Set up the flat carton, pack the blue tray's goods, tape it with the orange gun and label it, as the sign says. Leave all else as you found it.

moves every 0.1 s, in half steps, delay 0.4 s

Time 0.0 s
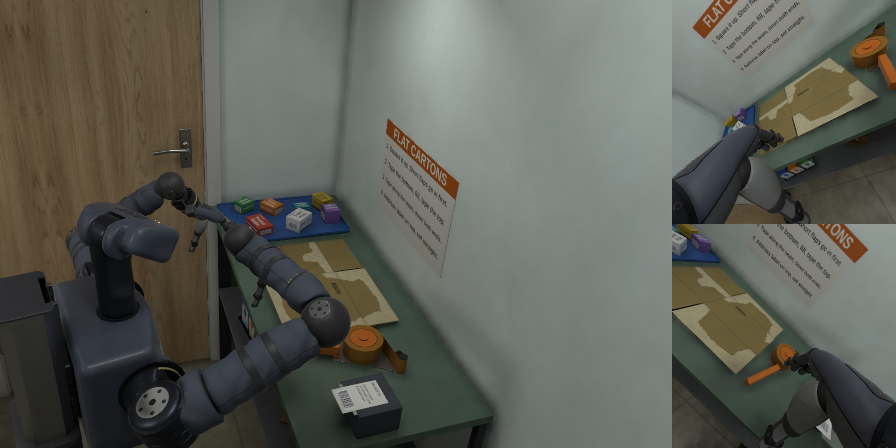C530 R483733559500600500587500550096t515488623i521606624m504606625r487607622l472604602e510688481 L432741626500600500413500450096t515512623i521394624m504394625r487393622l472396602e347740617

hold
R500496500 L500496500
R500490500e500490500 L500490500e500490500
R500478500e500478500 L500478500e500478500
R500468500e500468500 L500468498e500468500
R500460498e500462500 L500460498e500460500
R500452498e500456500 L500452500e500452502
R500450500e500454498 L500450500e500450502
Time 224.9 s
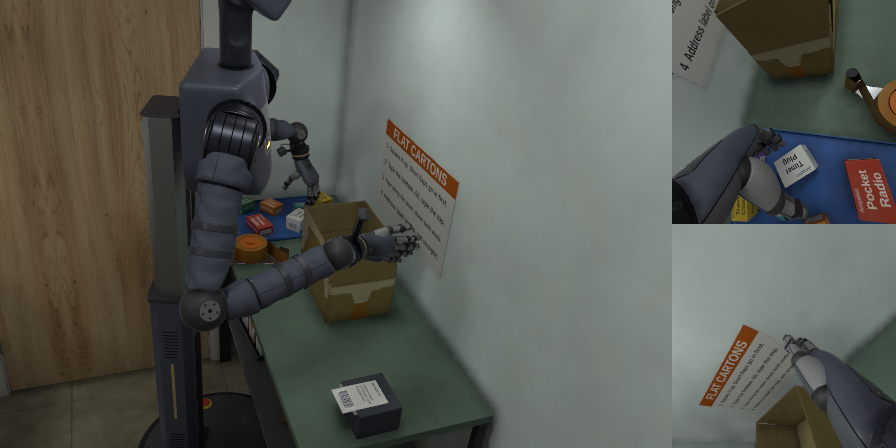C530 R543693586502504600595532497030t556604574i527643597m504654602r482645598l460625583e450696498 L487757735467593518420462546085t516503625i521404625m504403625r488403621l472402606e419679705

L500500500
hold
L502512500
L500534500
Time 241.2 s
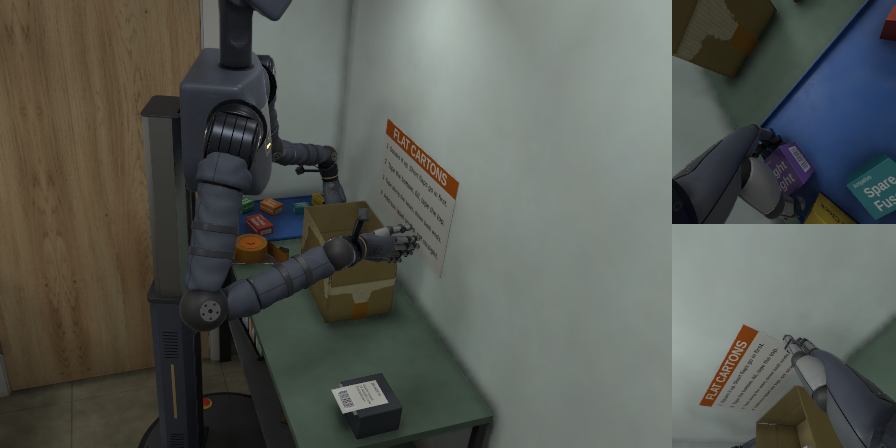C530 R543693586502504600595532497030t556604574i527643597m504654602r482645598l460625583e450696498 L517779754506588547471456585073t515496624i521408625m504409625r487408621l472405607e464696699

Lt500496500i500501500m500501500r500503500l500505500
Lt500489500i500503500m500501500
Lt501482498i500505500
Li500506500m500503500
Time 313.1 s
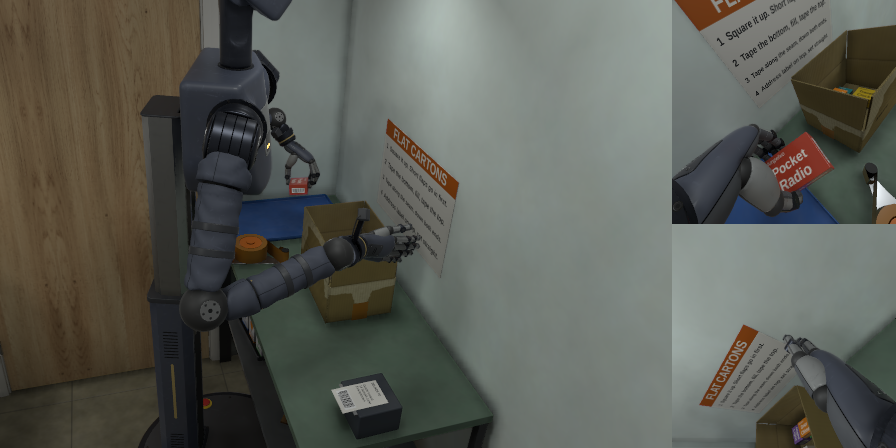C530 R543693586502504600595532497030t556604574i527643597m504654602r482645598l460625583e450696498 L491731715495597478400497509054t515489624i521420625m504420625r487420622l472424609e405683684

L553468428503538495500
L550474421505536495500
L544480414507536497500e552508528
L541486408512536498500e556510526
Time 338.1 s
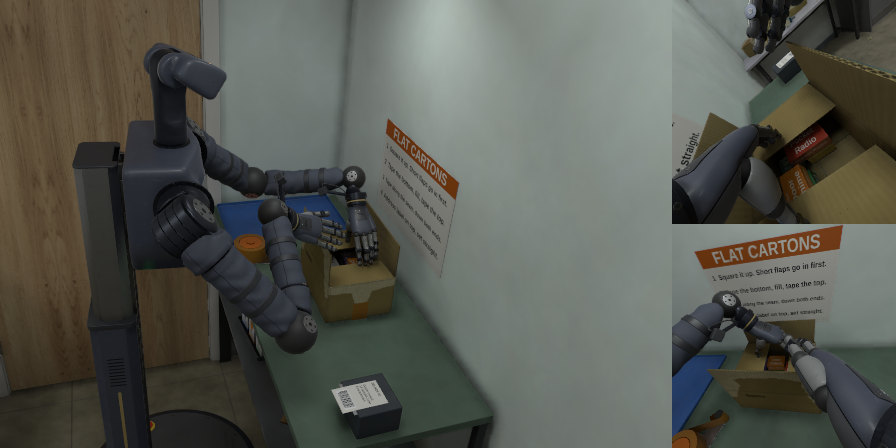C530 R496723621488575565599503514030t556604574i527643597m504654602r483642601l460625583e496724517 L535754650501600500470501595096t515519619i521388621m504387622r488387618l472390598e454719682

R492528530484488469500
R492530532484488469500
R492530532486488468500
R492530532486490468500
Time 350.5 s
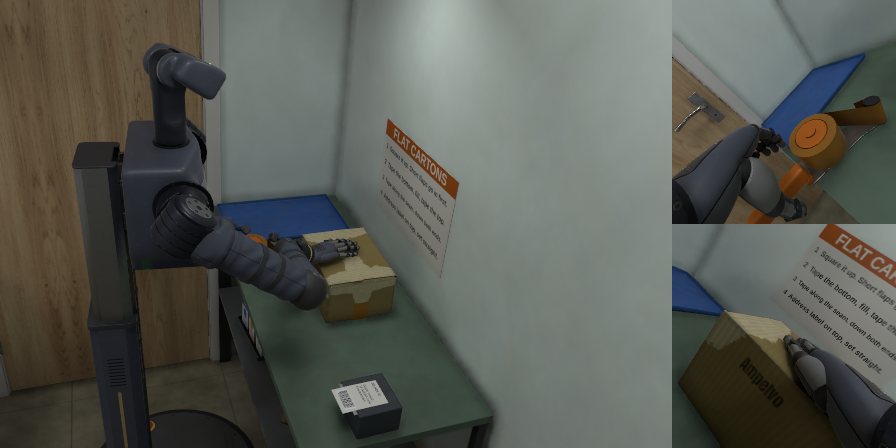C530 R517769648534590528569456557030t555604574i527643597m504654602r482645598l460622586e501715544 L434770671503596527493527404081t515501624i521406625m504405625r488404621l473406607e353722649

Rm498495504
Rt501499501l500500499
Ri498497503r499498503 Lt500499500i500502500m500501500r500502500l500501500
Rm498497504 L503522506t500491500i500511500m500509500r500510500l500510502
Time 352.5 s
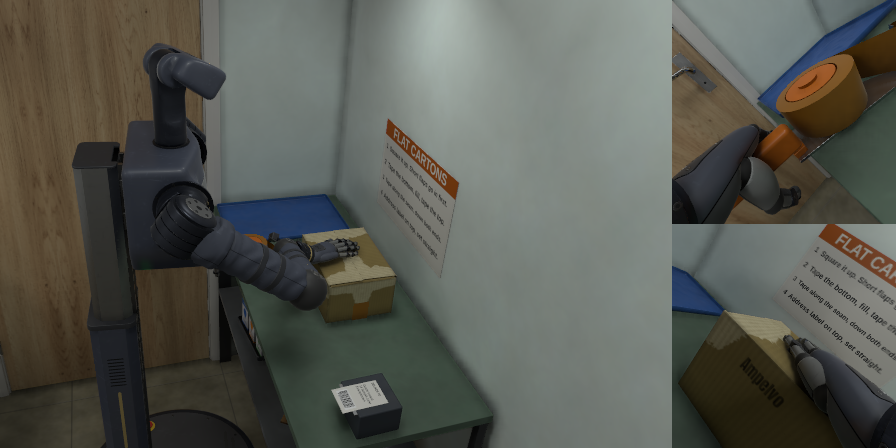C530 R517769648534590528569456557029t555604575i526643597m504654602r482645597l460623586e501715544 L427795679501597526502526403047t515484624i521422625m504422625r488421621l472419609e353723647

Lt498512500i502513498m501512496r499512497l500512499
Rm498495505 Lt499508499i501513497m501512496r501512497l501511499
Li499512496m501511495r502511496l502511498
Rt501498501 Li498512495m500511494r502511495l503510497
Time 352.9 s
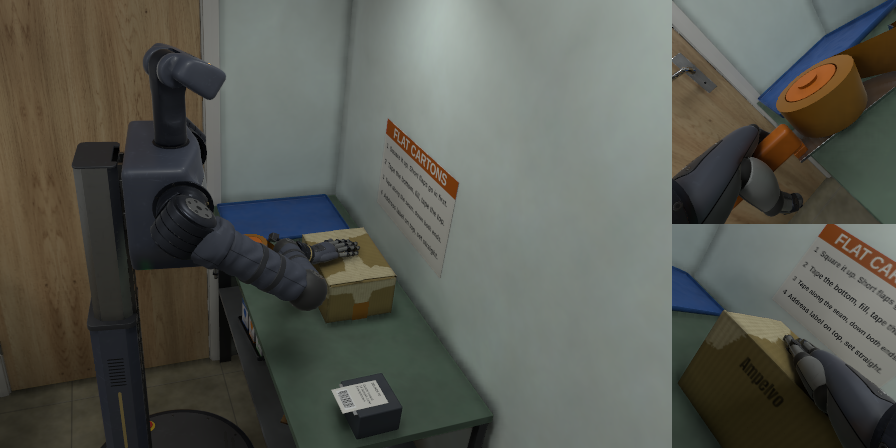C530 R517769648534590528569456557029t555604574i527644597m505654602r482645597l460624585e501715544 L427795679501597526502526403053t513496625i522427626m503427626r486427622l472427610e353723647

Li498511495m500511494r502511495l503510497
Ri498497503r499497502 Li499511494m500510493r501510494l503509496
Rm498495506 Li499511494m501510493r501510494l503509496
Li499510493m501509492r501510493l504509495
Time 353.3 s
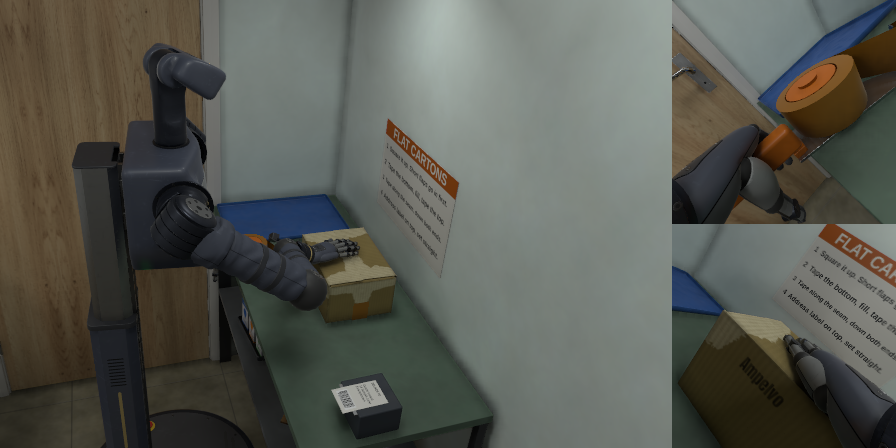C530 R517769648534590528569456557029t555604574i527644597m505654602r482645597l460624584e501715544 L427795679501597526502526403047t512505625i522444621m505442620r487442617l473441608e353723647

Rr500497504 Li498510493m501509492r501509493l504508495
Rt501499502i498497504r500497503 Li499508493m501508492r501509492l503508494
Rt502499502m498495505r500497504 Li500503496m500506493r501507493l501504496
Rt501499502 Li500503496m500507491r501507492l503508493
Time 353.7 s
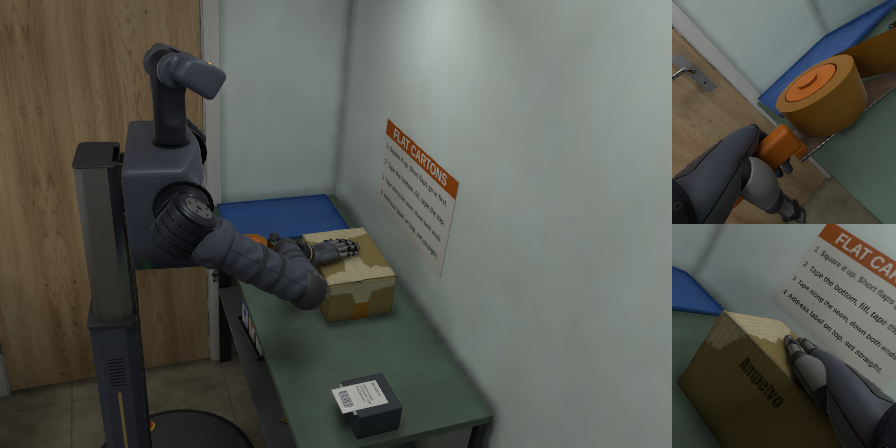C530 R517769648534590528569456557030t555603574i527643597m505654602r482644597l460624584e501715544 L427795679501597526502526403034t512506624i521458614m505456611r489455610l477453603e353723647

Ri498497503r499497504 Li500502496m500507491r501507491l504507493
Rr499498503 Li499503496m500506491r501507491l504506493
Rt500499501 Li499502496m500505491r501506491l504506492
Li500501496m500503493r501505491l504504493
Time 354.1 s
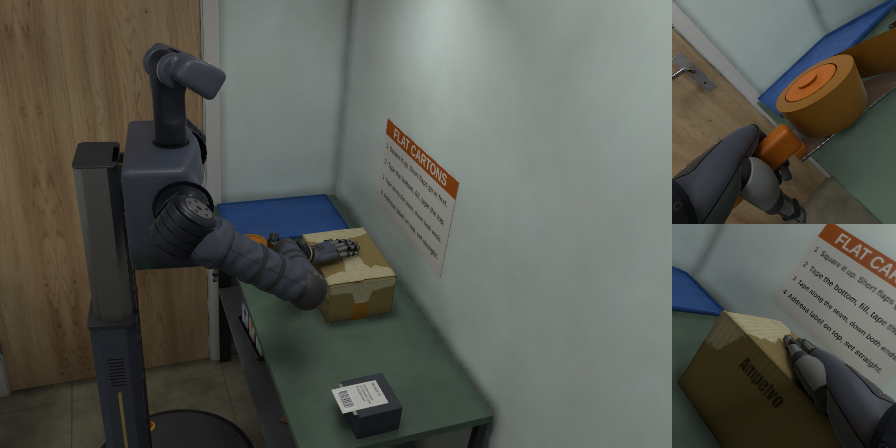C530 R517769648534590528569456557030t556604574i527643597m505653602r483644597l460624584e501715544 L427795679501597526502526403025t512506624i520466607m506465602r490465601l479462597e353723647

Rt500500501r499498502 Lm500501494r501504491l504503494
Rr499499501 Li500501497m500500496r500503493l503501495
Li500501496m500499496r500501494l503500496
Rt501499501m498495505r500498502 Lm500499496r500500495l503500496
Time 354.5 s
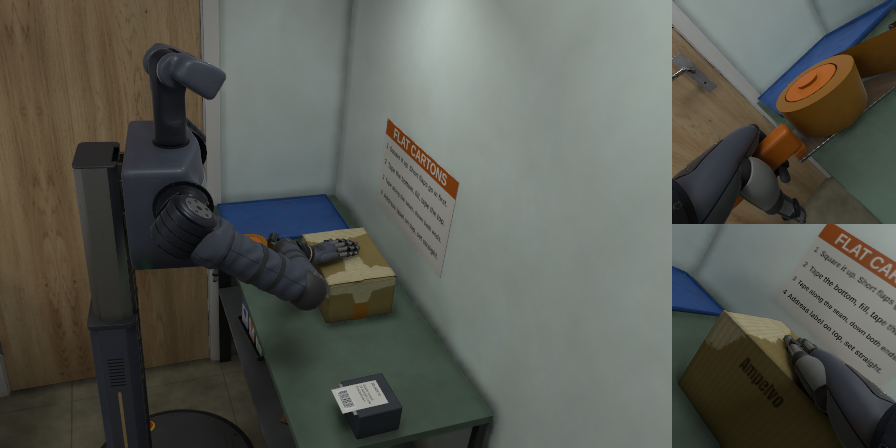C530 R517769648534590528569456557030t555604574i527643597m504653602r482645598l460624584e501715544 L427795679501597526502526403020t512506624i519469602m506473590r492473590l481470588e353723647

Rt502498501 L502500502i500500496m500499496r500500496l503500495
Li500500496m500499496r499499496l504501495
Li500500496m500499496r499499496l504501494
Rt500499502 Li500500496m500499496r499499497l504501494
Rt503498501 Li500499498m500497499r499497499l503499497
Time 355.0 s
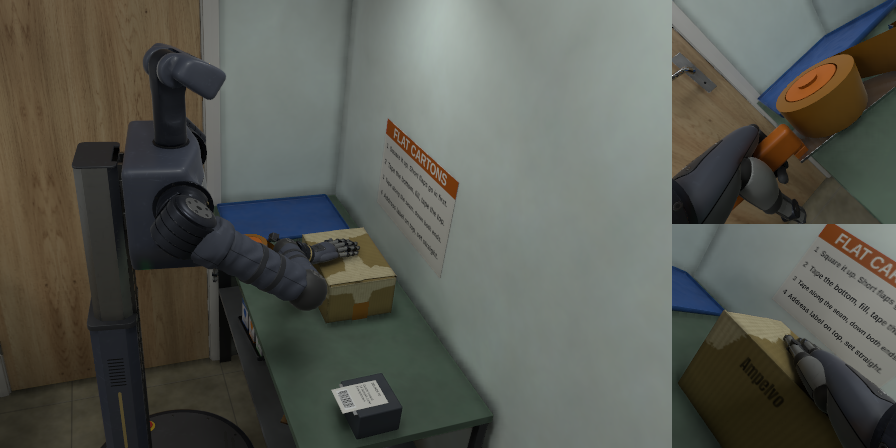C530 R517769648534590528569456557029t555604574i527643597m504653602r482645597l460624584e501715544 L427795679501597526502526403020t512506624i519470596m506472583r492476581l482473581e353723647

Lt502491500i500500496m499498496r499499497l502499497
Rt502498501 Lt503479502i500500496r499499496
Rt504498501 Lt503473503i500500496r499500495l502499497
Rt505498501r499498502 Lt502473501i500500496r499500495l502499496
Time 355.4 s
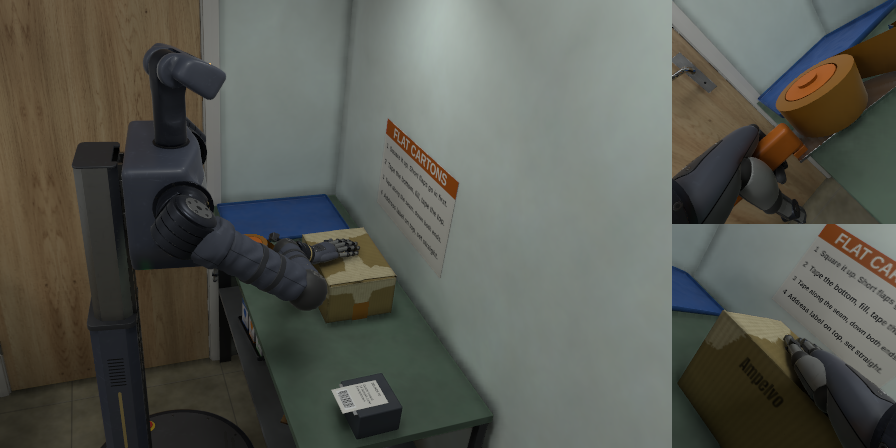C530 R517769648534590528569456557029t555604574i527643597m504653602r482645597l460624584e501715544 L427795679501597526502526403020t512506624i519470591m506471578r492475576l482474576e353723647

Ri497498503 Lt504470496i500500496r499500495
Rt503498501 Lt505468493i500500496m500500497r499500494l503499496
Rt499499502 Lt505469490i500500495l503499495
Ri498497503 Lt504470488i500501494
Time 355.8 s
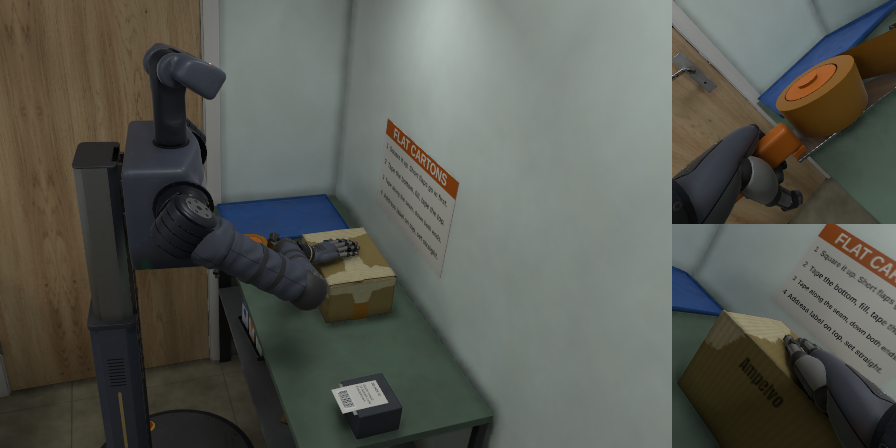C530 R517769648534590528570456557030t556603574i527643597m505653602r483645597l460624584e501715544 L427795679502597526503526403000t514485627i519470586m505470577r492474575l482473575e353723647

Rt501498502i498496504 Lt502471486i500502493
Lt503473484i500502493
Rt502498501i499497503 Lt503474483i500503492
Rt503498501m497495506 Lt497475483i500503492
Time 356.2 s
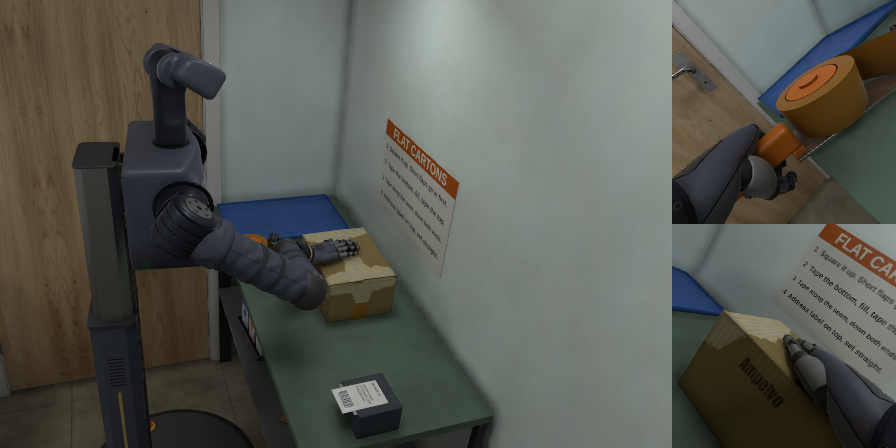C530 R517769648534590528569456557030t556604574i526644597m504653602r482645597l460624584e501715544 L427795679502597526503526403000t518462623i520465583m505469577r492474574l481472574e353723647

Lt497477484i500503494m501499497r499499497l503498497
Rt496501502 Lt497478486i500502492m502500494r500498496l503500495
Rt501499501i499498503 Lt499479484
Rt499499502m497495505 Lt498479486
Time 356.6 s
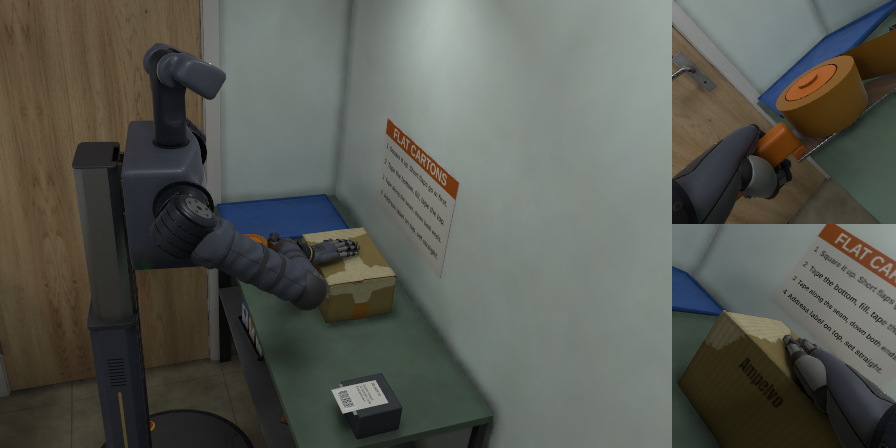C530 R517769648534590528570456557030t556603574i526643597m504653602r482645597l460624584e501715544 L427795679502597526503526403000t520448613i520463579m504468577r491474574l481472573e353723647

Rt498500502m498496505
Rt499499502i499499502 Lt500481488
Ri499498502
Rt495501502i500498502m498492508r500498503 Lt501480487
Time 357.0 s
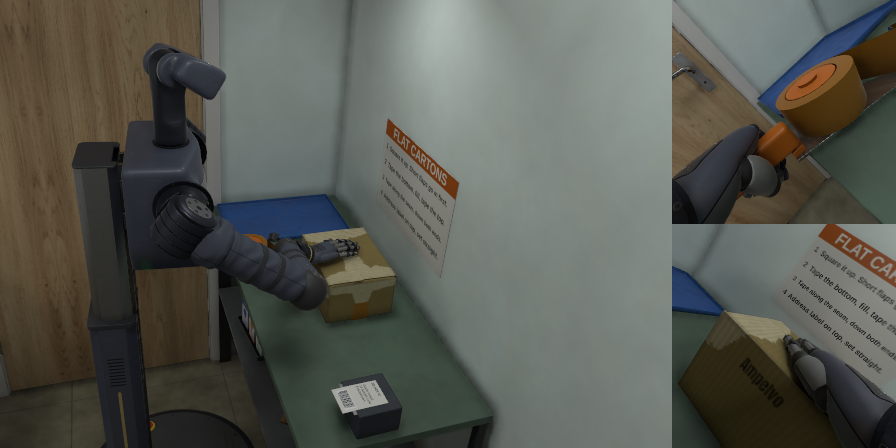C530 R517769648534590528570456557030t556603574i526644597m504654602r482645597l460624584e501715544 L427795679502597526502526403000t516443609i520462578m505467576r492473574l481472573e353723647

Rt496501502i500497503m498491509
Rt496501501m498492508
Ri500498501m498495505r500499501
Rt498500500m498495504
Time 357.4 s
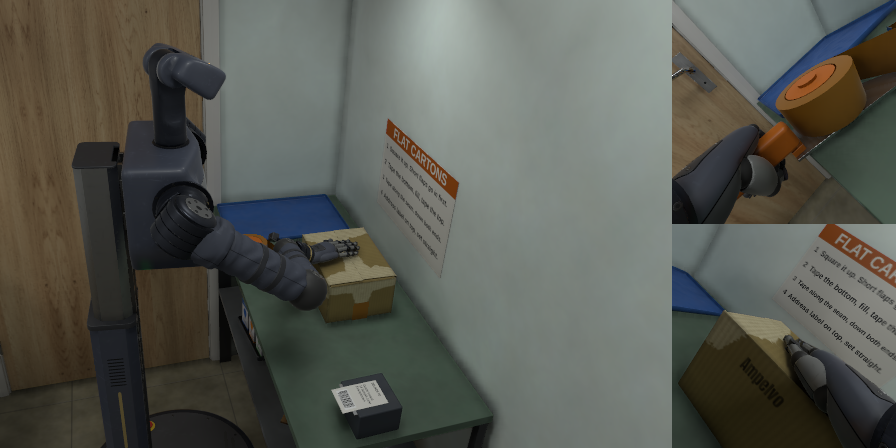C530 R517769648534590528569456557030t555603575i526643597m504654602r482645597l460624584e501715544 L427795679502597526502526403000t515443610i520462578m505467576r492473574l481472573e353723647

Ri500499500m499497503
Ri500499500
Rt499500500i500499500 L502484500
Ri500499499 L502458502
Ri500500498 L511440506
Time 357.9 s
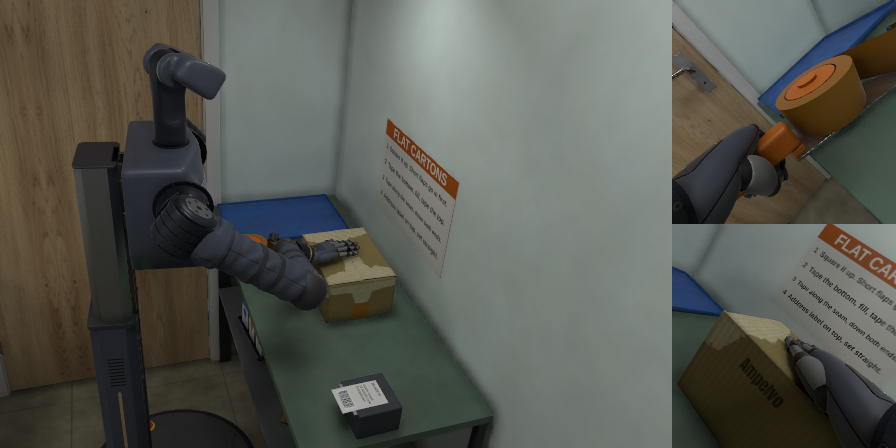C530 R517769648534590528569456557028t552604575i526643598m504653603r482645598l460624584e501715544 L427795679502597526502526403000t515443610i520461578m505467576r492473574l481472573e353723647

Ri501501497 L524434508e503498514
Ri501502496 L525448505
Ri500501496 L515474503
Ri500503494m498495504
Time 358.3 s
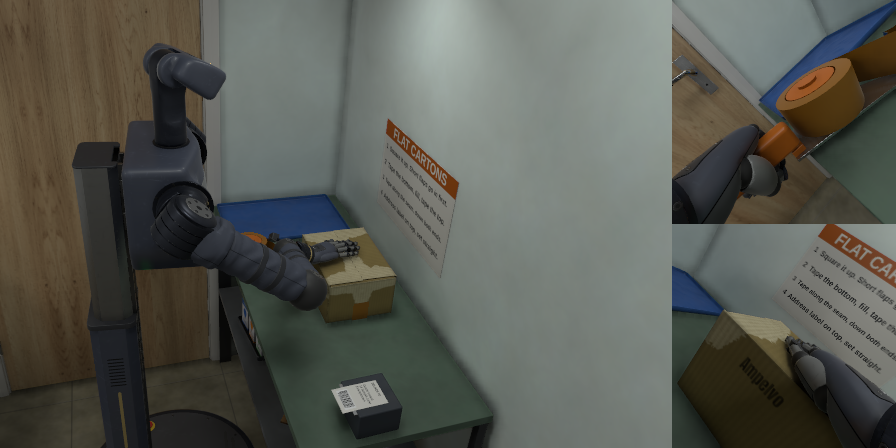C530 R517769648534590528569456557029t552605575i527643597m504654602r482645597l460624584e501715544 L427791679501597525502525403000t515443610i520461579m505467576r492473573l481472573e352722647

Rt500501500i500503494
Rt500500501i500499501m498495505 L502498502
Rt499500501i500498504m498494506 L516484521505504495500
Rt499499501i500498504 L537462552513510491500
